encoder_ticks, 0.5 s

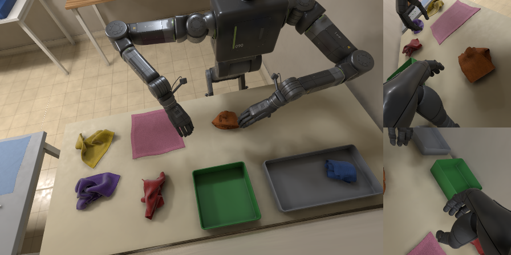R joints 52 97 -64 127 85 -40 1, 346 -349 163, 0 0 -100, 86 51 0, 41, tips 15 19 125, 21 75 126, 4 75 125, -13 76 121, -28 77 109. L joints 69 30 -80 112 79 -60 -12, 353 -28 128, 1 1 -100, -1 100 1, 96, tips 15 23 117, 21 -117 118, 4 -117 119, -13 -117 115, -28 -112 97. Torso joints 326. Base. Camera 787 -311 910, -50 -1 -87, 15 98 -10
2642,3155,1318,3496,3015,1592,2062,41,15,19,125,21,75,126,4,75,125,-13,76,121,-28,77,109,2836,2389,1139,3318,2945,1370,1909,96,15,23,117,21,-117,118,4,-117,119,-13,-117,115,-28,-112,97,326,0,0,2048

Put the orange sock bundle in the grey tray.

2643,3154,1318,3497,3014,1591,2064,41,15,19,125,21,75,125,4,75,125,-13,76,121,-28,77,109,2818,2237,1072,3312,2916,1372,1885,96,15,23,117,21,-117,118,4,-118,119,-13,-117,115,-28,-115,94,326,0,0,2048
